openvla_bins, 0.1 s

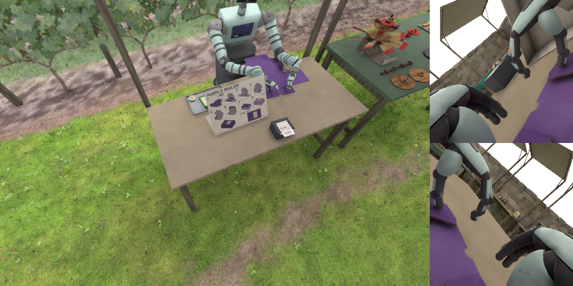R 452 -390 1577, 38 70 61, 69 23 -69, 44, tips 13 13 104, 18 69 105, 3 69 105. L 564 -424 1594, -9 84 54, 26 -50 82, 44, tips 12 -13 104, 17 -69 106, 3 -69 105. Base. Camera 1964, -3 -53 -85

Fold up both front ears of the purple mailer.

127 127 127 128 128 128 163 128 128 128 128 128 128 128 128 128 129 127 127 129 128 127 162 128 129 128 128 128 128 128 128 128 128 128 128
